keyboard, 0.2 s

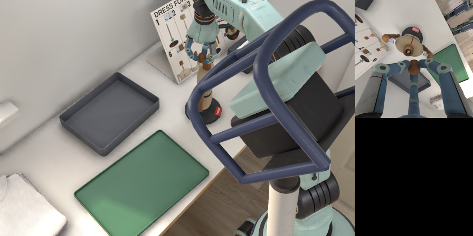R 91 923 983, 2 100 1, -37 2 -93, 20, tips 0 -18 145, 17 9 146, -15 9 146. Base. Camera 1218, 1 78 62, 100 -1 0

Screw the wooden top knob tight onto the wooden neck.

> f1 w2 x15
